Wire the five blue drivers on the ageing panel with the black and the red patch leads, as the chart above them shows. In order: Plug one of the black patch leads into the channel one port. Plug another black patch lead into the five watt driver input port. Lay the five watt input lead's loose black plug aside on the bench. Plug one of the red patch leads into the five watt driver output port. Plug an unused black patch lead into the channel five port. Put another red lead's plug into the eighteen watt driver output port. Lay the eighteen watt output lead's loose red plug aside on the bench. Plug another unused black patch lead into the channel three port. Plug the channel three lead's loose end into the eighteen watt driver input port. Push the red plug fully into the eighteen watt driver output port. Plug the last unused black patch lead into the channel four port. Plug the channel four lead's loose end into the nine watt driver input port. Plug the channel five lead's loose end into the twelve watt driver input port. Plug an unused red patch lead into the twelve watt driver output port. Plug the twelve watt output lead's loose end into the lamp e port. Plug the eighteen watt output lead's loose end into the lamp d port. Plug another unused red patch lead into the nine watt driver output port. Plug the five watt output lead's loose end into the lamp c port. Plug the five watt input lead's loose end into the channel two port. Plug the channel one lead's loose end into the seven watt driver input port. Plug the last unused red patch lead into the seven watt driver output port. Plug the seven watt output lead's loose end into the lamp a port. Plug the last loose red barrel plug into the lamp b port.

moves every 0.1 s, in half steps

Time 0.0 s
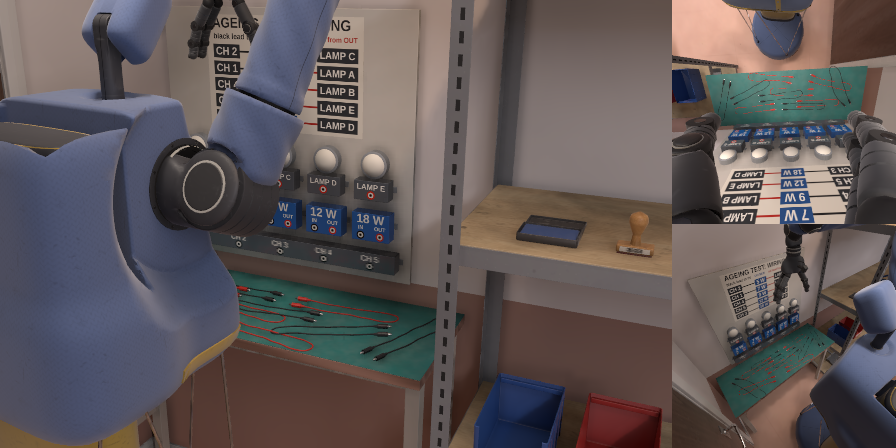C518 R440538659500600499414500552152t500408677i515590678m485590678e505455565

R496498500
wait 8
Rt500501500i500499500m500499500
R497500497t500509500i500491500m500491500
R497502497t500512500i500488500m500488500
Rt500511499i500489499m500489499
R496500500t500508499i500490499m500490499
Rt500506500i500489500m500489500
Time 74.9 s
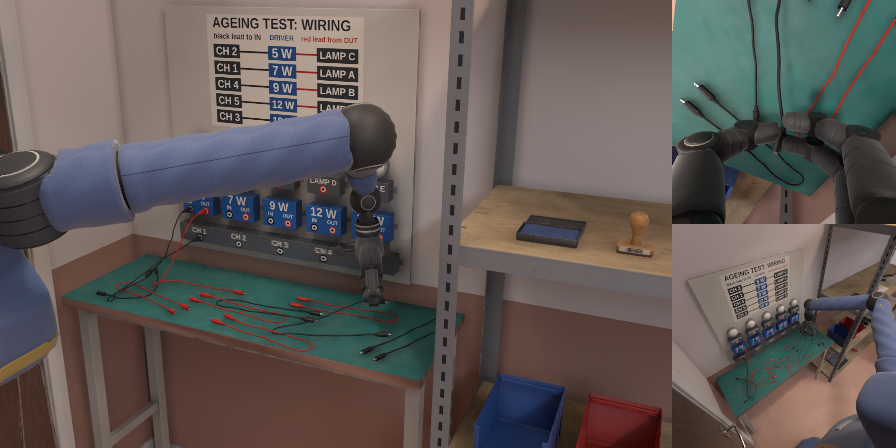C518 R524689652509600497501503600001t500484659i515508660m485509661e510562552

R458384499499450502500t500508496i500495497m500491496e496448478
R459382501499426504500t500509495i500494497m500490495e495446474
R457374510500414506500t500510494i500493496m500489494e491444482
R457374523501408504500t500511494i500493496m500488494e486442494
R469416536501406502500t500513493i500492495m500487493e486458510
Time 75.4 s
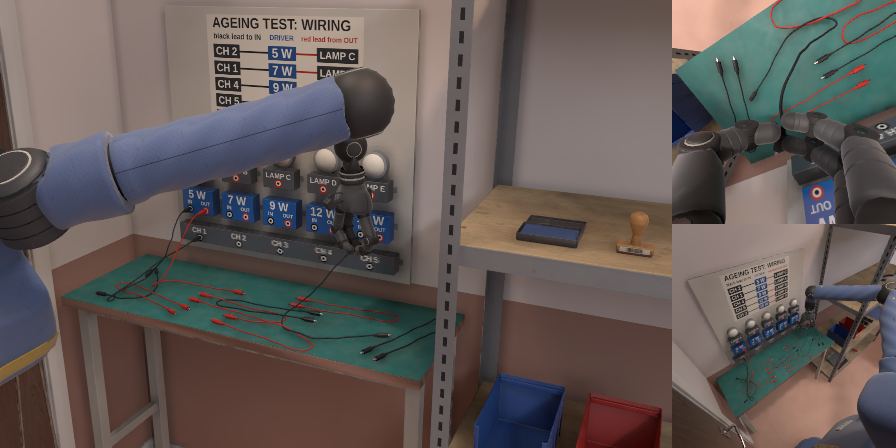C518 R512653655506600504436501577000t500485659i515506659m485508661e508545545

R482468545502408501500t500513492i500492495e489480528
R499532542502426499500t500513492e497510532
R510576537502444499500m500486492e500530537
R516592533502470499500e503542539
R515584529502490499500e501540539
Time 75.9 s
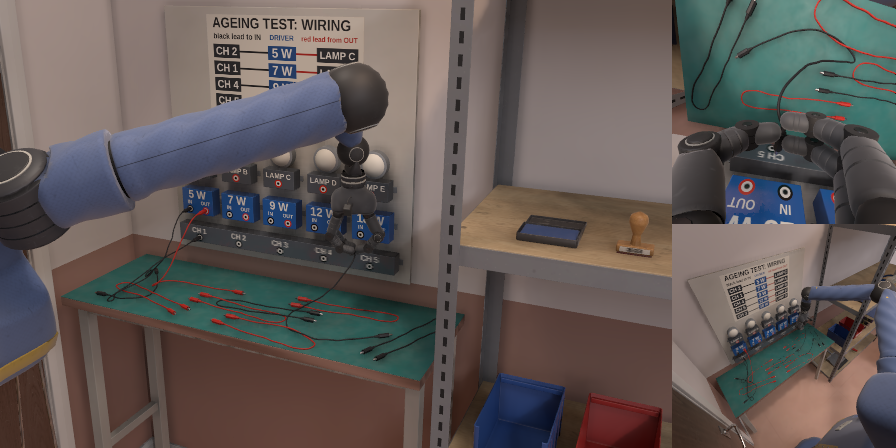C518 R513663667502600507403500525000t500485659i515505659m485509662e506547555

R508560521
R501538512
R499514504
Rt500512493i500493496m500487493
R498496499502500499500t500508495i500496498m500490495
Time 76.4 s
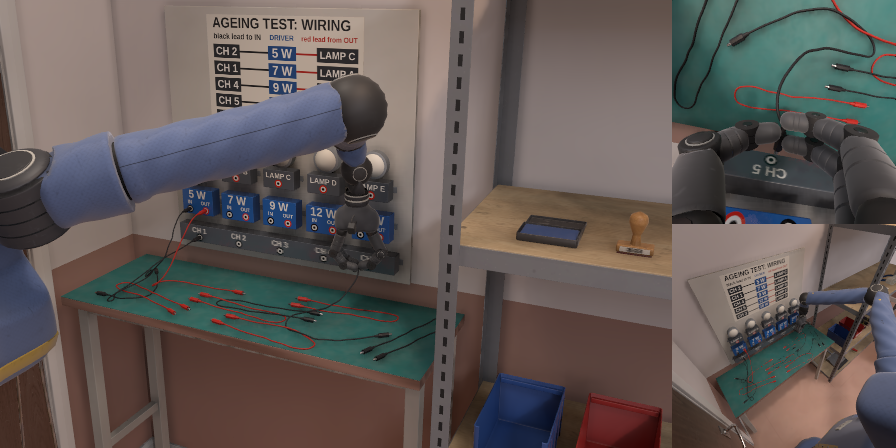C518 R514673670502600507403500524000t500485659i515505659m485509662e506551559

Rt500507497i500497499m500492496
Rt500507496
Ri500497498
R498498501m500491496
R500502506
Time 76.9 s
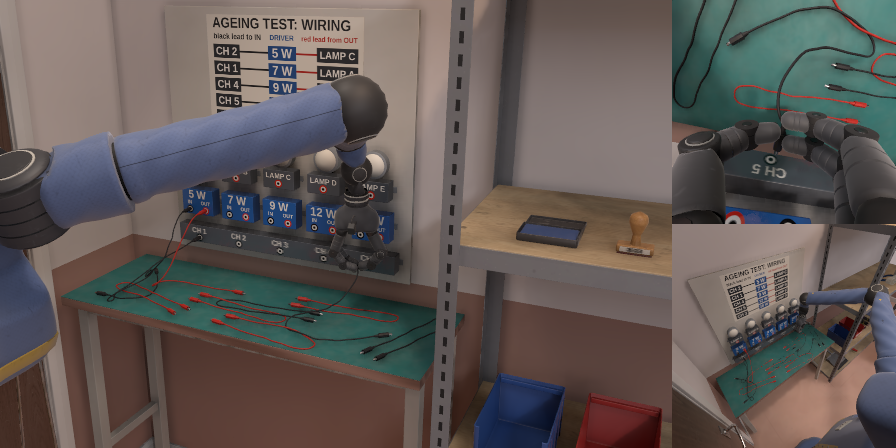C518 R514674670502600508403500524000t500485659i515506660m485509662e507552559

R503506512
R507510517502502499500
R510514520t500508495i500496497m500491495e501530518
R510514520502502499500t500507496e503540518
R507514519e500532521
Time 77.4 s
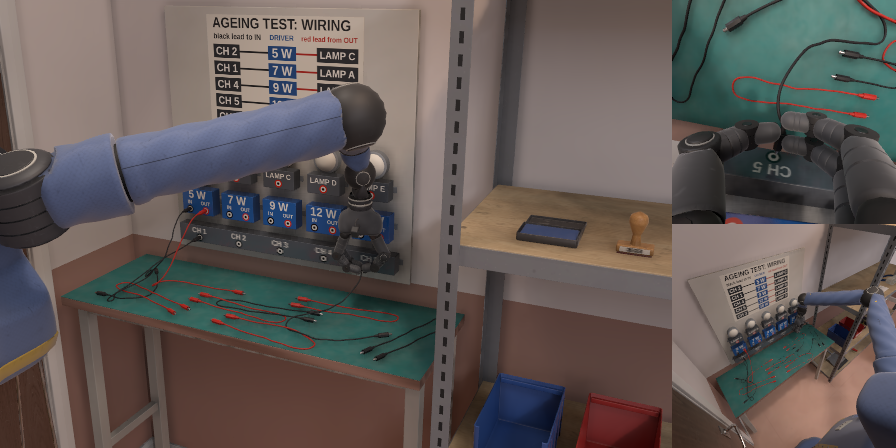C518 R517678675502600509403500526000t500485660i515506660m485509662e506557563

R504506513t500508496
R503500510
R503496510
R503496512
R504496513
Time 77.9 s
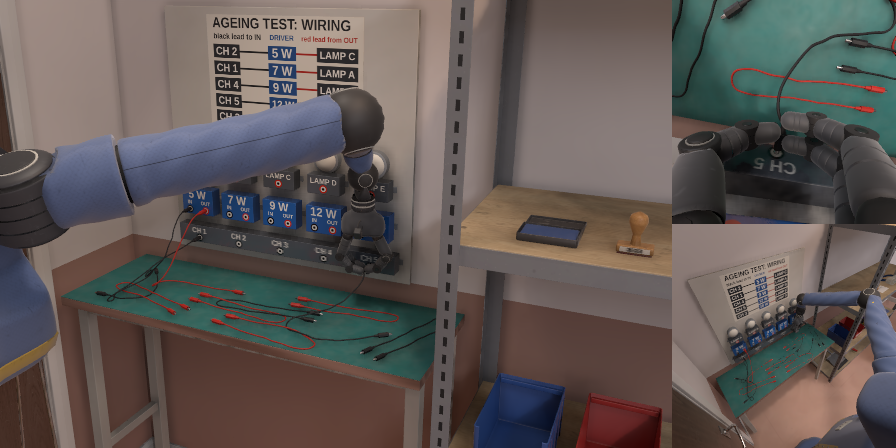C518 R518679678502600509403500526000t500485660i515506660m485509662e506558566

R504496515
R504496515t500508495
R504496513t500509495i500495497m500490494
hold
R500494508t500510494i500494497m500489494
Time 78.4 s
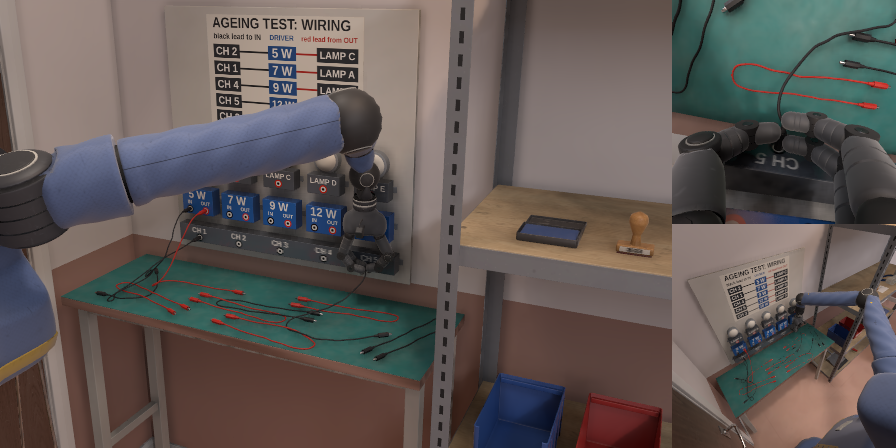C518 R519679680502600509403500526000t500485660i515506660m485509662e505559568

hold
R500494508m500488494
Rm500489494
R500494506t500505496i500500498m500495496
R499494504t500496499i500510500m500506498
Rt500491501i500515500m500512498
R497494503t500491500i500515501m500514499
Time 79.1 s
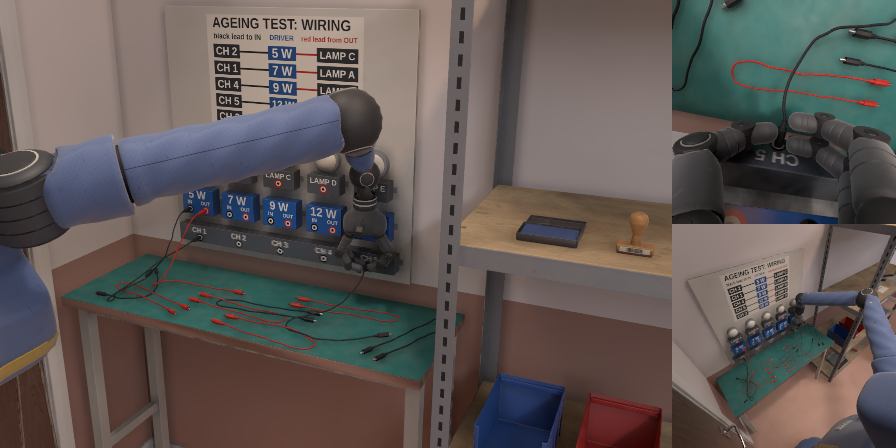C518 R519679681502600509403500526014t500479659i515517660m485516660e505559569

R495496497i500509501m500509500
R496492493t500498499
R495482491
R491472484
R481470464
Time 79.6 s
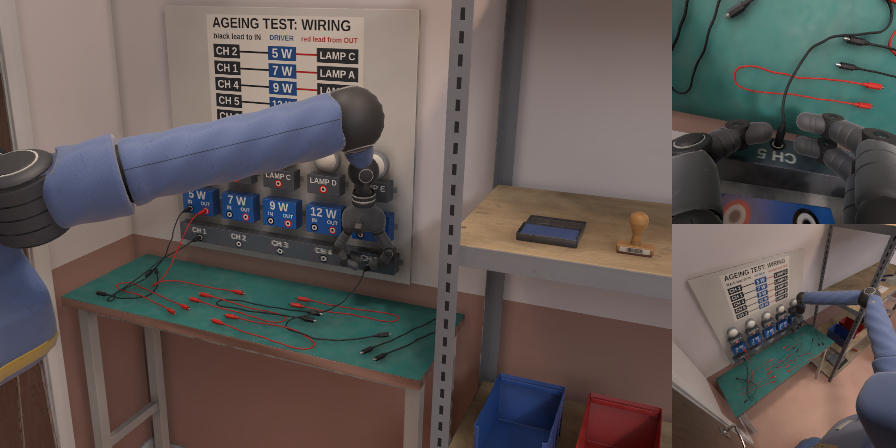C518 R518675678502600509403500526024t500476659i515523660m485522660e506557566

R468474445500498500500
R452484433500488500500e515492442
R437492439498470499500
R426506473496446499500
R420518510496426499500
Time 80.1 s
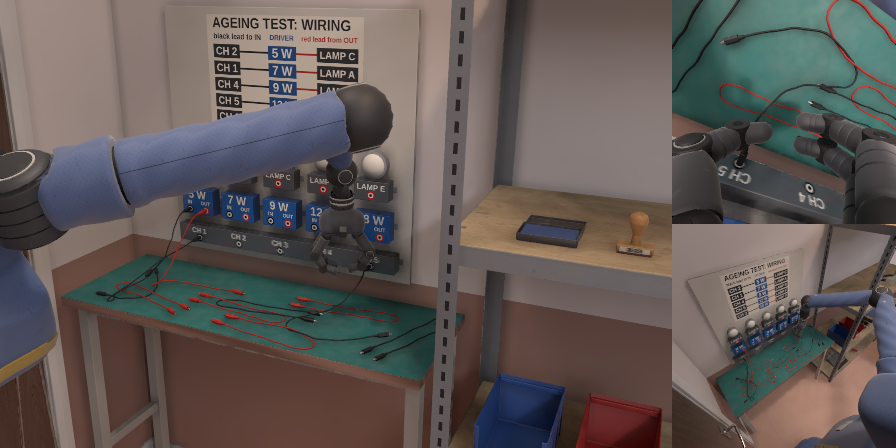C518 R503674666501600509400501495024t500476659i515523660m485522660e509555553

R417526530496414499500e483494559
R416526534496410501500e479490566
R415524537498410501500e476492569
R418524534501412502500e482518561
R422522533501414502500e485530556
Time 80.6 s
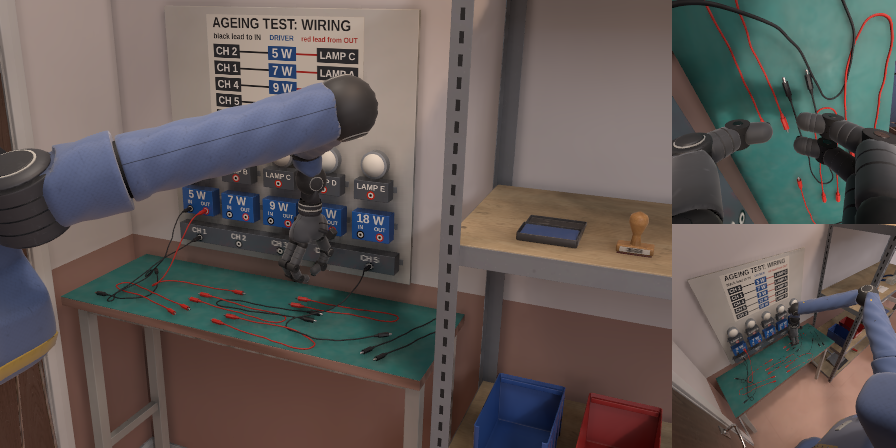C518 R480682676495600504439500421024t500476659i515523660m485522660e503553570

R429522529503422503500e482516553
R448514521503444503500
R468506511502468501500
R483502505502486501500
R494498500500496500500
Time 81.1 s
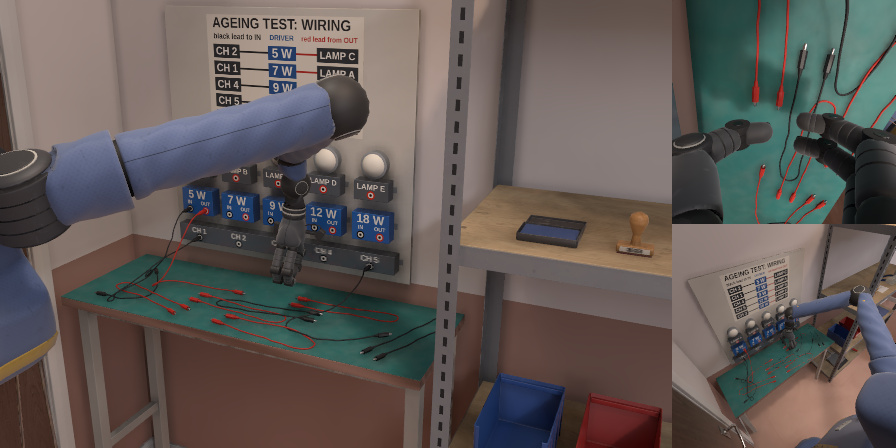C518 R470686680492600503473501404024t500476659i515523660m485522660e500554579

R499496498
hold
hold
R498500499t500502500i500499500m500499500
R502512499502502499500t500503499i500498499
R506530500504506499500t500505499i500497499m500498499
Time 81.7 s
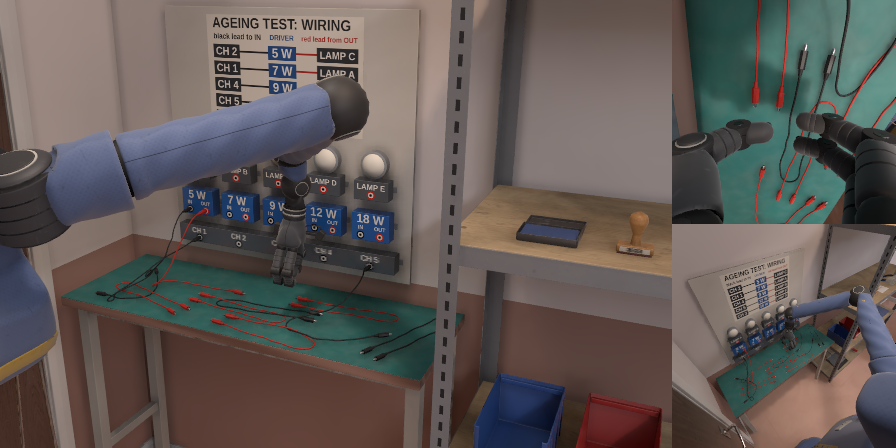C518 R470687680492600503472501404022t500477658i515522660m485522660e500555580

R513554501506508498500t500501500i500499500m500499500
R516572499506510498500t500502499i500498499m500498499
R512566497506508498500t500498501i500500501m500499501
R503546497e504532501
R496524493502502499500e502514499
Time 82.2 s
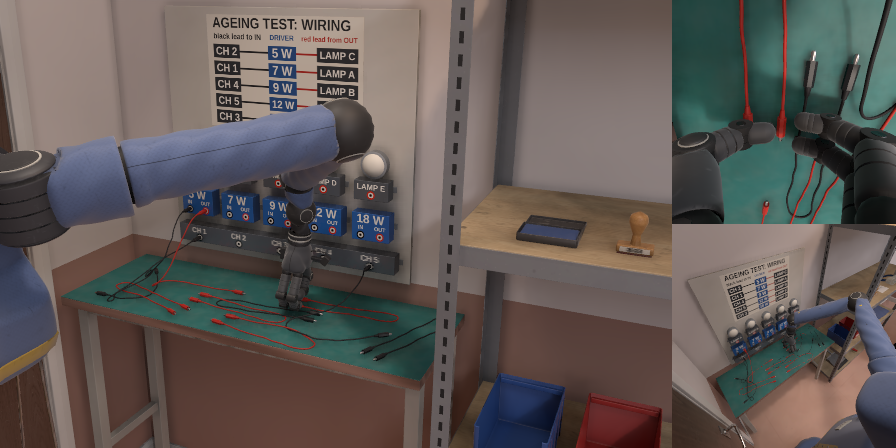C518 R474704680493599507466505406019t500478658i515521660m485520660e502565579

R493506490
R492500486i500501500
R491498484
R495498491i500503501
hold
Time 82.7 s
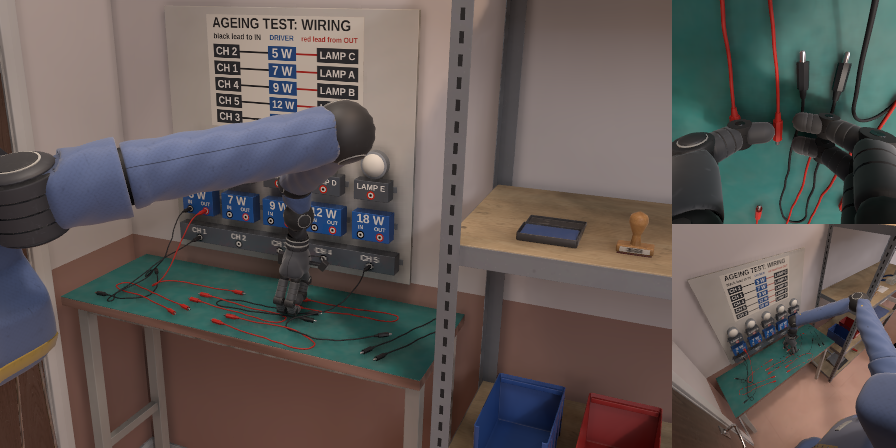C518 R473705677493599508465505406019t500478659i515519659m485520661e503566577

R498498501i500503502
Ri500503502
hold
Ri500503502
hold
R504498499
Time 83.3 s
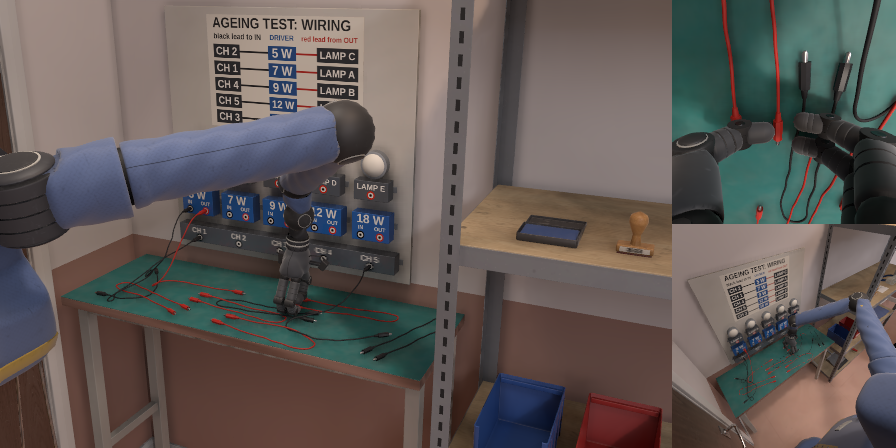C518 R473705678493599508465505406020t500478659i515520659m485520661e503565577

R510500499
R515502500498500501500
R515504500i500502502
R512508499
R508512498t500505500i500497501m500495500
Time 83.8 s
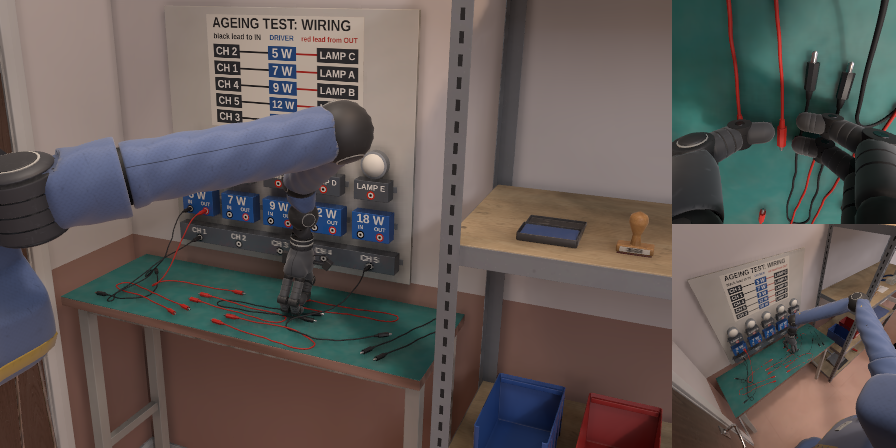C518 R475705678493600506465504406021t500478659i515523660m485520661e502566578

R506512498i500500501
Rt500505500i500500501m500494500
Rt500503500m500494499
Rt500498500i500501501m500494499
Ri500501501m500495499
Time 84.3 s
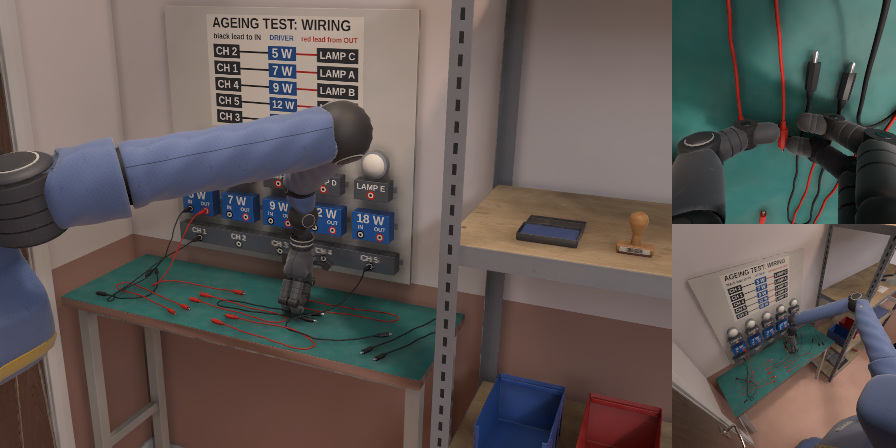C518 R475705678493600506465504407012t500484658i515523658m485512660e502566579

Rt500499500m500500499
Rt500502499i500499501m500499499
R505508496500498500500
R505498496
R505484496
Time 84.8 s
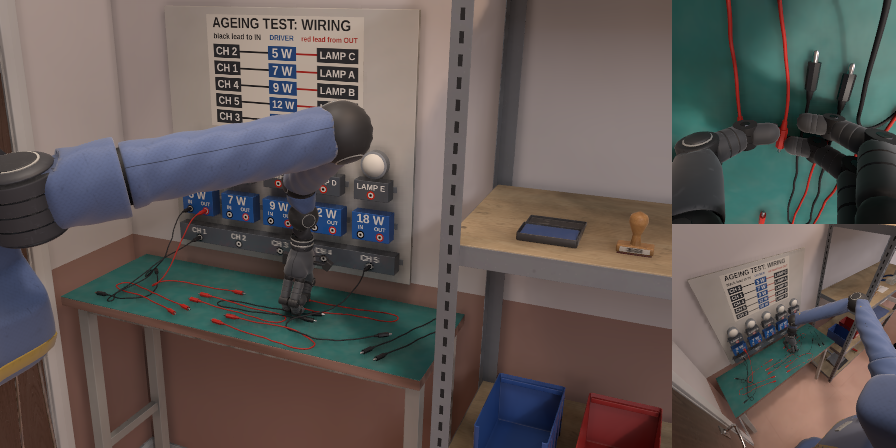C518 R476705678493600506465503406011t500484657i515523658m485511659e502566578

R501464498t500502499i500499501
R498446499i500498500m500498499
R495450497t500503499m500497499
R496466499t500504499i500498500e498486501
R496484501i500498499m500496498e497492505
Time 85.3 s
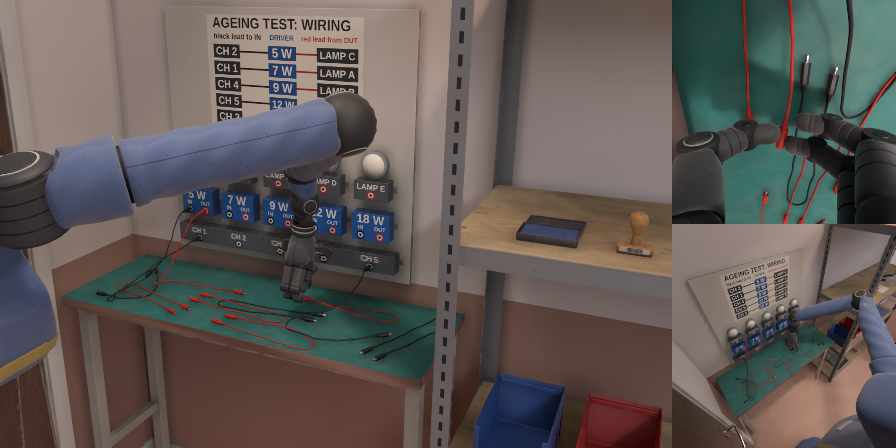C518 R476696678493600507465504406009t500484657i515521659m485512660e503561575

Rt500505498i500497500m500495498
Ri500497499m500494497
Rt500506497m500493497
Ri500498499m500492496
Rt500507497i500498500m500491496
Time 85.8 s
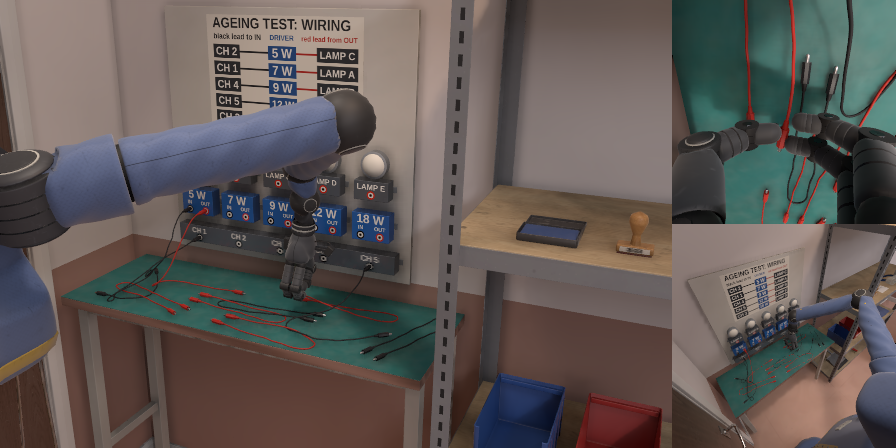C518 R476695678493600506466504406007t500485658i515518658m485512660e503560575

Rt500507496i500498499m500490495
Rt500508496i500497500m500489495
R498496499t500508495i500497499m500488494
hold
Rt500510494i500498499m500486493
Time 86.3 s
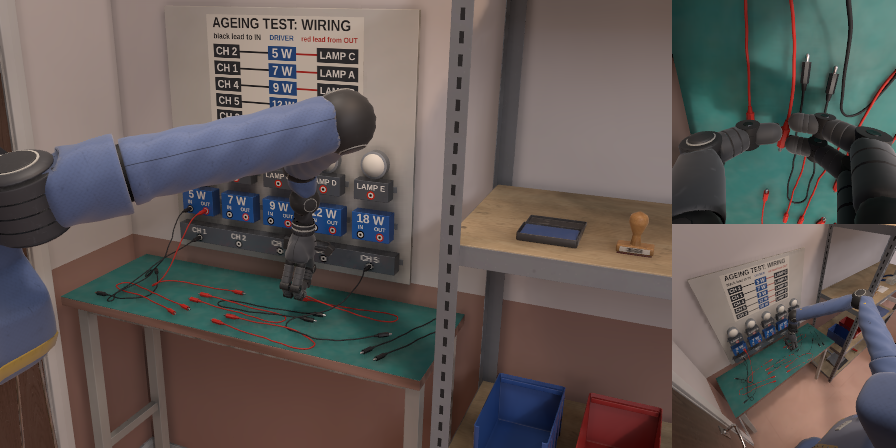C518 R476695678493600506466504406004t500486658i515514657m485512661e503560575

hold
R497488497
R493470491500502500500t500512493i500497499m500485491
R491444482500516500500
R490414472498536501500
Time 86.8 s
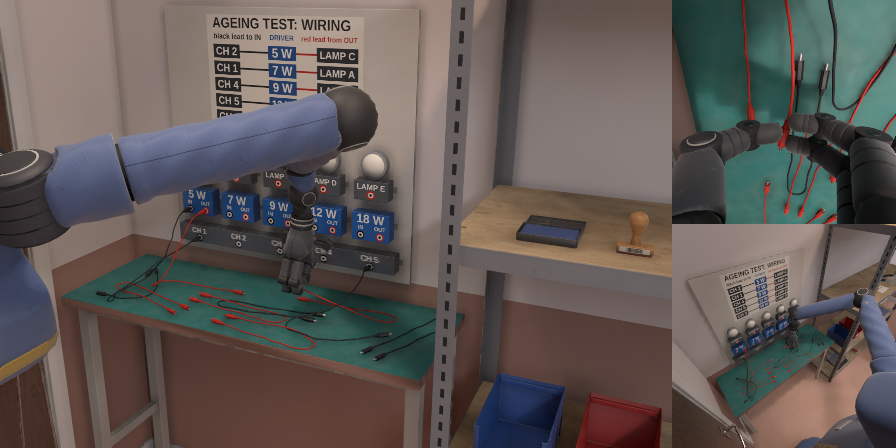C518 R476689676493600507461504408004t500487659i515514657m485512662e504558572

R502404462496554501500e510466454
R524410460496570501500e512472447
R554426456496582501500e516490439
R584446451496584501500e517502437
R598458451497584503500m500484491e517506435
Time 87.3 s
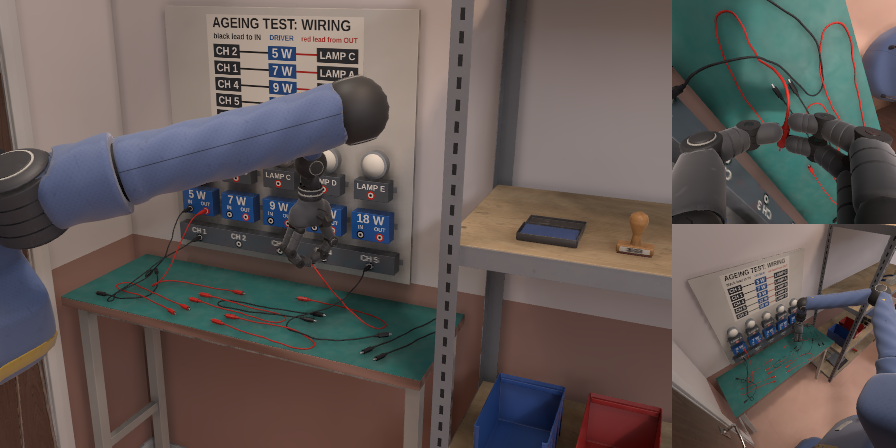C518 R487667664498600508412502453004t500487659i515514657m485512662e508552554

R603460452499586502500e514506440
R599462459498580501500e511506451
R592464474498572501500e506506471
R577472501500554500500e501504502
R561482531499532498500e493498535
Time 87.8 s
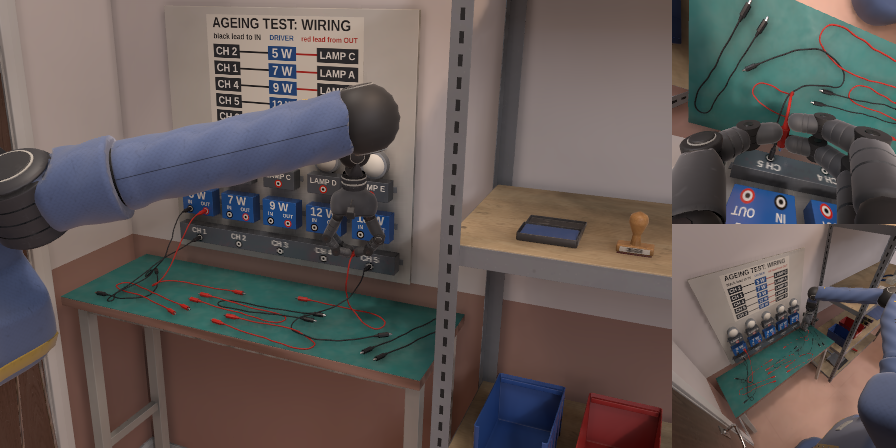C518 R513658657501600509402499521004t500487659i515514657m485512662e510553542

R544490554499514498500e488496562
R531494564499504498500i500498500m500483490e485496571
R522496554
R512496534
R505494517
